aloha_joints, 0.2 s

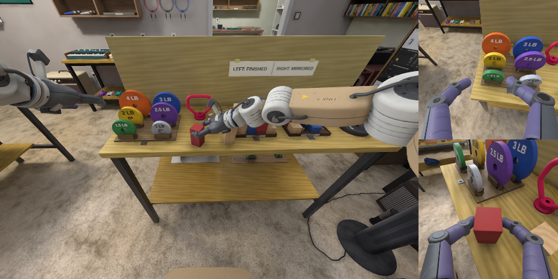R joints 106 13 -117 77 -13 8 -165, 575 45 72, 39 72 -57, 88 -47 0, 37, tips 0 -27 146, 0 26 146. L joints 150 49 -120 126 -74 -17 -98, 501 353 220, 79 14 -59, 18 -98 0, 60, tips 0 39 146, 0 -37 147. Torso joints 367. Base. Head 0 41. Camera 121 1 423, 75 0 -66, 0 -100 0
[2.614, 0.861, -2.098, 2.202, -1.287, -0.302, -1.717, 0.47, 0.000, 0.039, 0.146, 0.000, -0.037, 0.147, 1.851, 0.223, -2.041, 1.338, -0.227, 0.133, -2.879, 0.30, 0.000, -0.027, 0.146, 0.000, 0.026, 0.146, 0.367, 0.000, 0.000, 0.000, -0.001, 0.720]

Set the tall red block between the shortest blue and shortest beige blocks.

[2.615, 0.861, -2.098, 2.203, -1.287, -0.302, -1.717, 0.48, 0.000, 0.039, 0.146, 0.000, -0.038, 0.147, 1.883, 0.227, -2.030, 1.346, -0.248, 0.147, -2.861, 0.18, 0.000, -0.019, 0.144, 0.000, 0.013, 0.143, 0.367, 0.000, 0.000, 0.000, -0.001, 0.720]
